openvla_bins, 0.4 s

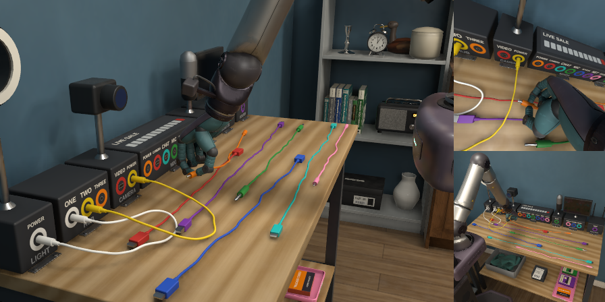R -60 54 936, 4 100 3, -72 1 69, 0, tips 17 36 106, 19 56 108, 6 45 62, -10 44 56, -22 42 51. Base. Camera 1196, 0 -95 -32

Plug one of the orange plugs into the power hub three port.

109 141 93 115 195 143 0 128 125 130 127 130 130 128 128 128 128 128 128 128 128 127 128 128 128
